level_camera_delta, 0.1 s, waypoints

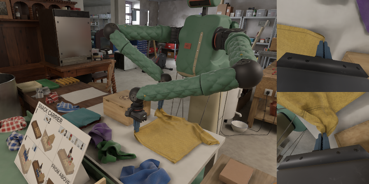R 163 542 1172, -8 99 11, -84 0 -54, 3. L 2 560 906, 0 100 0, -68 0 73, 2. Camera 616, 1 35 94, 100 -2 0

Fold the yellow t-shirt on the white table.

R519471481500501500499 L504496495503500503498
